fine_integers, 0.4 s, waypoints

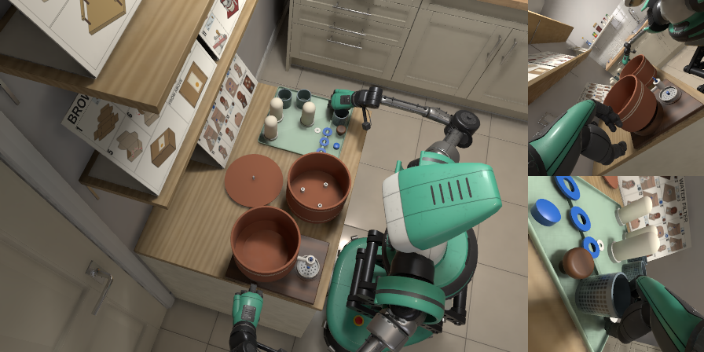R 405 -541 20, 11 -48 -87, 97 24 -1, 19, tips 15 23 124, 15 70 126, 6 44 74, -10 40 66, -21 39 59. L 499 332 246, 18 -25 -95, -3 97 -26, 24, tips 15 -27 124, 24 -66 126, 7 -66 125, -10 -41 66, -22 -39 60. Base. Camera 396 550 1556, 12 -42 -90, -96 -27 0
40454,-54075,1999,16628,21305,-4490,1910,1461,2267,12447,1530,6989,12583,610,4364,7389,-973,3984,6568,-2148,3927,5942,49902,33238,24589,-741,29349,-3846,2385,1529,-2732,12446,2416,-6626,12552,655,-6607,12528,-987,-4066,6634,-2153,-3865,5996,0,0,0

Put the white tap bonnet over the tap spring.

40495,-54232,3886,16619,21276,-4513,235,1556,3584,12116,1634,5708,12252,615,4374,6864,-969,3982,6042,-2044,4031,5521,49938,33203,24600,-741,29351,-3840,2445,1538,-2718,12448,2417,-6670,12554,669,-6676,12531,-990,-4068,6576,-2131,-3859,5997,-1,12,2
